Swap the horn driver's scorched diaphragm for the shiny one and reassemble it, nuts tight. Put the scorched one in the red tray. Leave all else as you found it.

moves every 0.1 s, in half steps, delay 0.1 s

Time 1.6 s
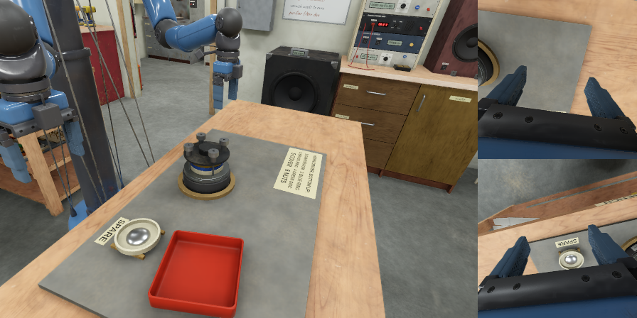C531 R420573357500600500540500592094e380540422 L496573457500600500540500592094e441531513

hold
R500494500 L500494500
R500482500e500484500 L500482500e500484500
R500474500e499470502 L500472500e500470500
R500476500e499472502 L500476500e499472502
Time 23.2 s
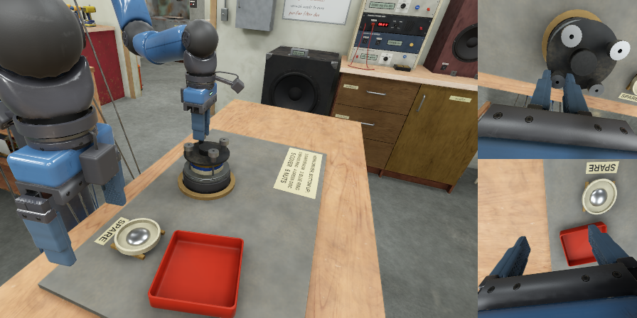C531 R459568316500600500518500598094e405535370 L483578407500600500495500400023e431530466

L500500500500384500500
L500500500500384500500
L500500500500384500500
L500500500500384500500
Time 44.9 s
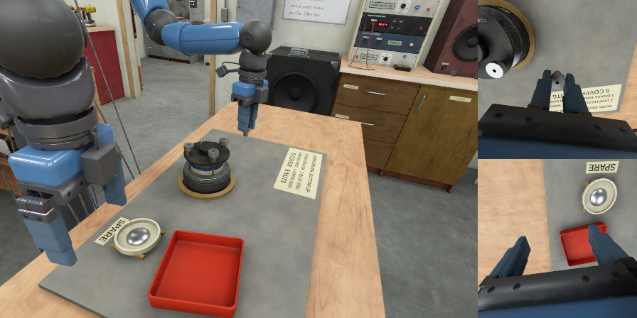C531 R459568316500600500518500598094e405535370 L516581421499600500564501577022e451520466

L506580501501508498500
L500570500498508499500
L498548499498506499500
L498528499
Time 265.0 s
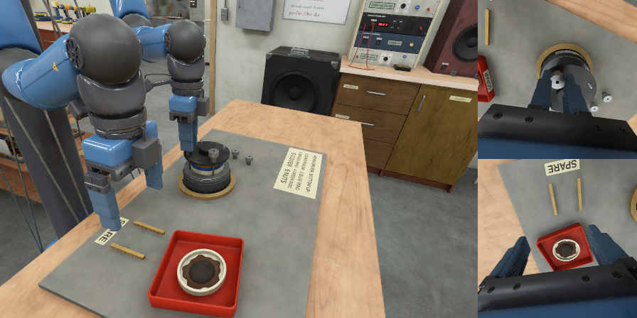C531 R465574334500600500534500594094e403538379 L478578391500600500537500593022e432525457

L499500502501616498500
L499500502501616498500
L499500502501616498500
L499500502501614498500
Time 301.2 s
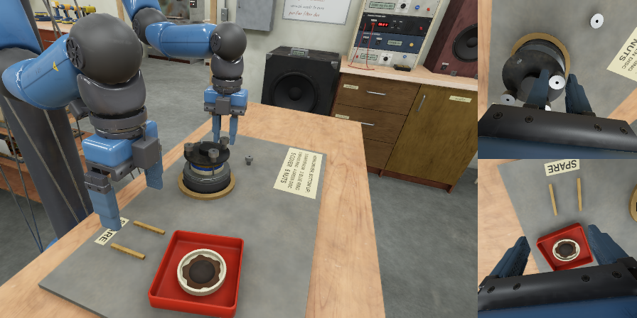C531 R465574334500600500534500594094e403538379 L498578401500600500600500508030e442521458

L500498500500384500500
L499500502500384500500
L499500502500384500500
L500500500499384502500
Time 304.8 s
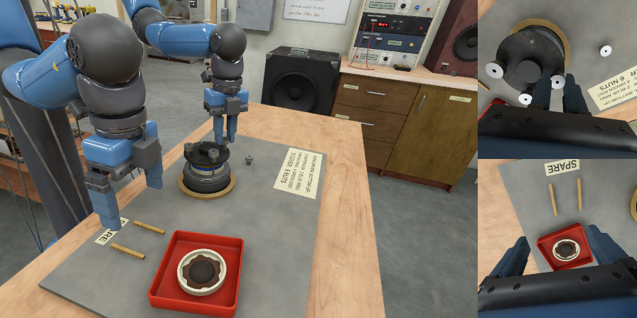C531 R465574334500600500534500594094e403538379 L498578401500600500597500522022e442521458

L499500502500618500500
L499500502500618500500
L499500502500616500500
L500500500500614500500
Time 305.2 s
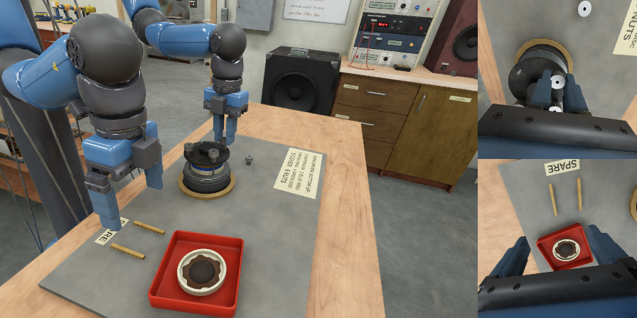C531 R465574334500600500534500594094e403538379 L498578401500600500578500437022e442521458

L500500500500608500510
L500500500500568500508
hold
hold
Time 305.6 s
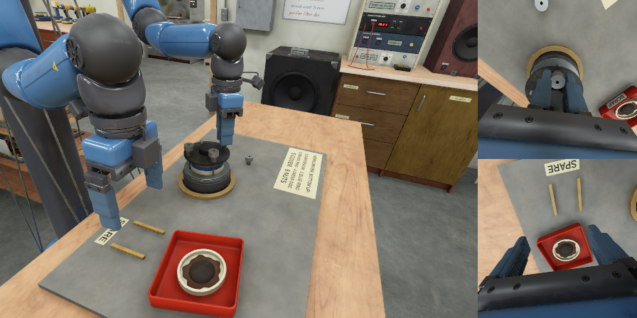C531 R465574334500600500534500594094e403538379 L498578401500600500537500407029e442521458

hold
hold
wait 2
L499500502500452500500
L499500502500402500500
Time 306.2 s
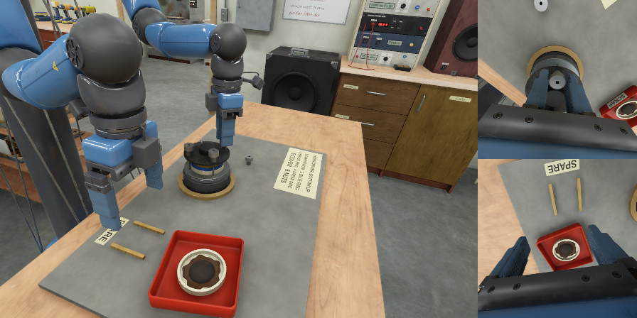C531 R465574334500600500534500594094e403538379 L498578401500600500551500414030e442521458

L500500500500386500500
L500498500500384500500
L500498500500384500500
L500500500500384500500
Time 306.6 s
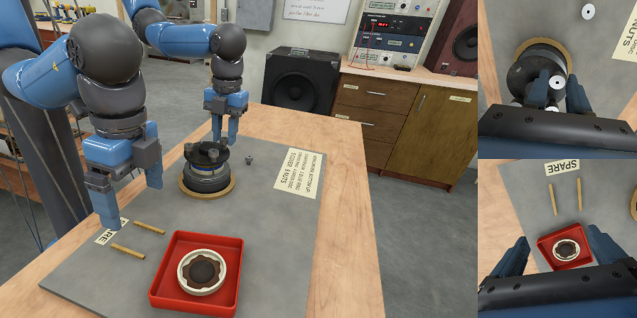C531 R465574334500600500534500594094e403538379 L498578401500600500599500485030e442521458

L500500500500384500500
L500500500500384500500
L498500499500384500500
L498498499500384500500
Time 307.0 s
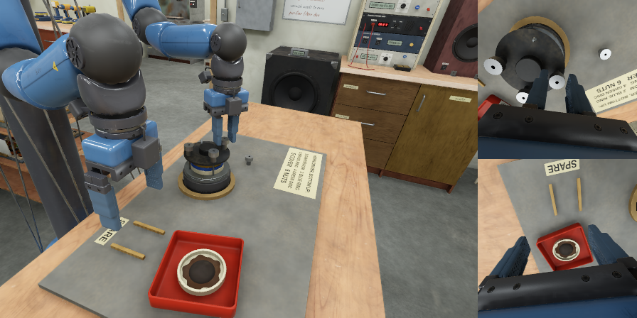C531 R465574334500600500534500594094e403538379 L498578401500600500574500567030e442521458

L499498502500384500500
L499500502498384499500
L500500500498384499500
L500500500500382500500
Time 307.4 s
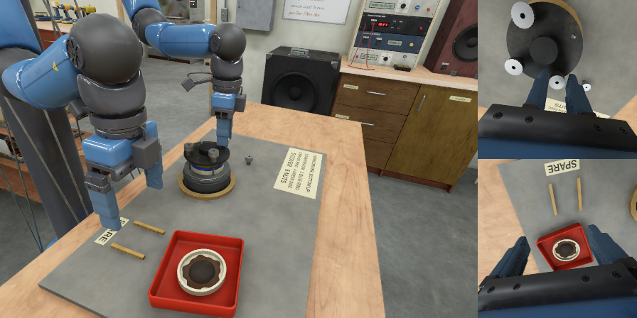C531 R465574334500600500534500594094e403538379 L498578401500600500482500598030e442521458

L500500500499384502500
L500498500499384502500
L500498500500384500500
L500500500500384500500
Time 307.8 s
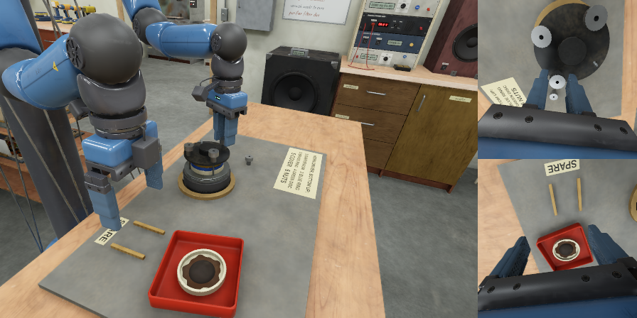C531 R465574334500600500534500594094e403538379 L498578401500600500412500548030e442521458

L499500502500384500500
L499500502500384500500
L500500500500384500500
L500498500500392500470
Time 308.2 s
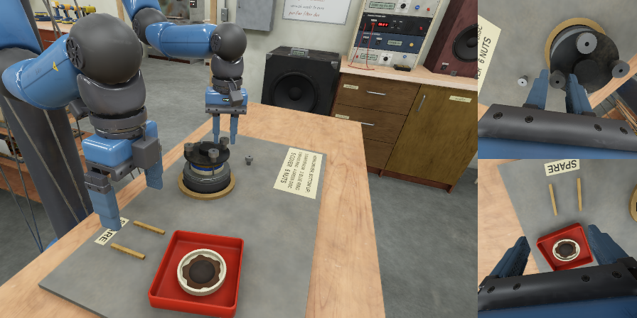C531 R465574334500600500534500594094e403538379 L498578401500600500408500462030e442521458

L500498500500434500500
L500500500500478500500
hold
hold
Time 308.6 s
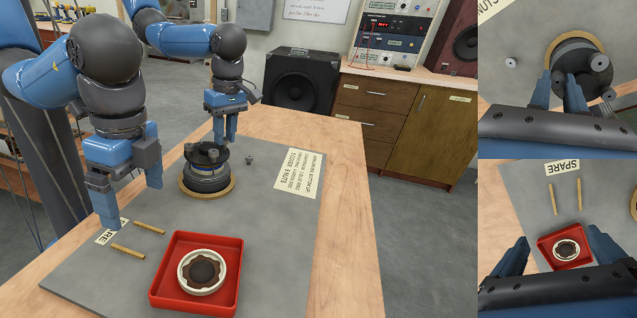C531 R465574334500600500534500594094e403538379 L498578401500600500417500445023e442521458

hold
L500500500500508500500
L500500500500550500500
L500500500500594500500
L500500500500612500500
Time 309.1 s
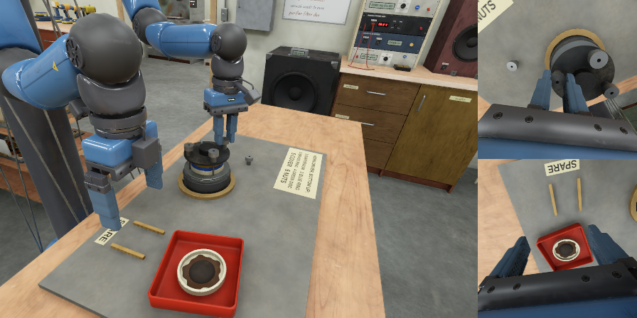C531 R465574334500600500534500594094e403538379 L498578401500600500405500469023e442521458

L500500500500616500500
L500500500500616500500
L500500500500616500500
L500500500498616499500
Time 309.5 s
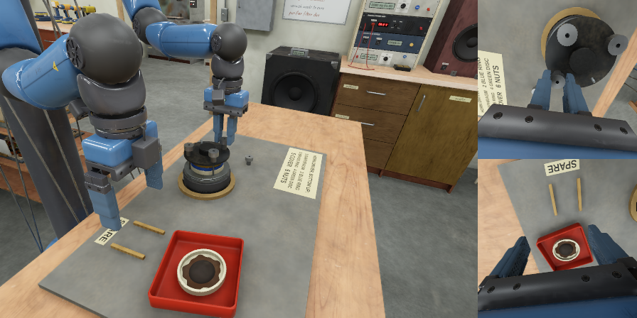C531 R465574334500600500534500594094e403538379 L498578401500600500416500554023e443521458

L500500500498616499500
L500500500500616500500
L499500502498616499500
L499500502498616499500
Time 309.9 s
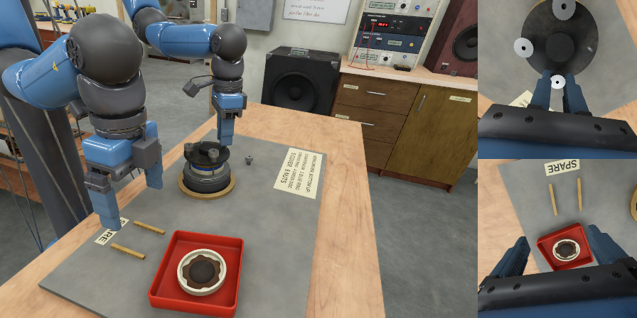C531 R465574334500600500534500594094e403538379 L498578401500600500501500600023e442521458

L499500502500616500500
L499500502500616500500
L499500502500616500500
L499500502500616500500
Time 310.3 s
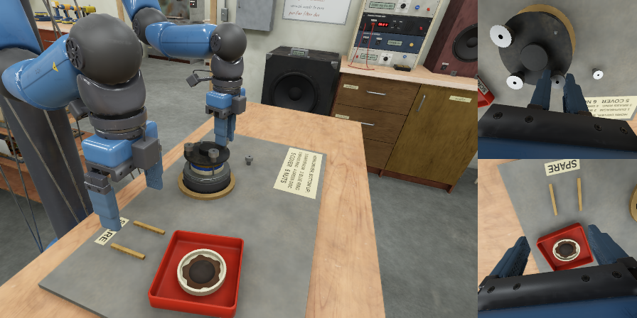C531 R465574334500600500534500594094e403538379 L498578401500600500571500570023e442521458

L499500502500616500500
L499500502500616500500
L499500502500616500500
L499500502500616500500
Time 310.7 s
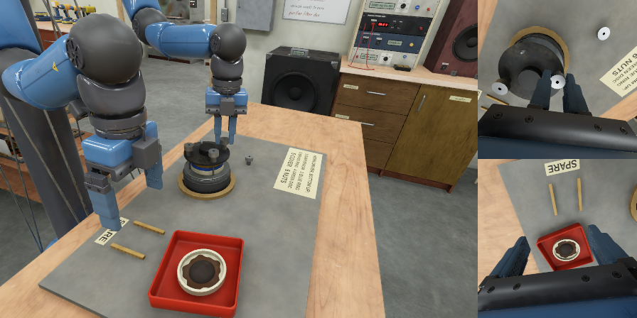C531 R465574334500600500534500594094e403538379 L498578401500600500599500488023e442521458

L499500502500616500500
L499500502500616500500
L499500502500608500510
L499500502500566500507
